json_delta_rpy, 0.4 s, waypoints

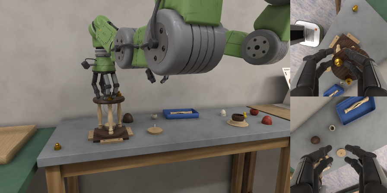R 592 -175 227, 0 1 -100, -82 -58 0, 32, tips 19 -24 146, 18 24 146, -18 24 146, -18 -23 146. L 558 127 192, 0 -1 -100, 98 18 0, 26, tips 18 22 147, 18 -21 147, -18 -22 147, -18 22 147. Base. Camera -131 440 334, 79 -58 -20, -60 -80 -1

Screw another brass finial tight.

{"right": {"position": {"x": 0.0, "y": -0.6, "z": -0.6}, "thumb": {"thumb_x": 0.0, "thumb_y": -0.7, "thumb_z": 0.1}, "index": {"index_x": 0.0, "index_y": -0.1, "index_z": 0.0}, "middle": {"middle_x": 0.0, "middle_y": -0.5, "middle_z": -0.1}, "ring": {"ring_x": 0.0, "ring_y": 0.8, "ring_z": -0.1}}, "left": {"position": {"x": -12.3, "y": -9.2, "z": 1.2}, "rotation": {"roll": 0.3, "pitch": 0.1, "yaw": 51.4}, "thumb": {"thumb_x": 0.0, "thumb_y": 0.3, "thumb_z": 0.1}, "index": {"index_x": 0.0, "index_y": -0.7, "index_z": 0.1}, "middle": {"middle_x": 0.0, "middle_y": -0.7, "middle_z": 0.0}, "ring": {"ring_x": 0.0, "ring_y": 0.3, "ring_z": 0.0}}, "base": {"forward": 0.4, "left": -0.2, "turn_left": 0.0}}
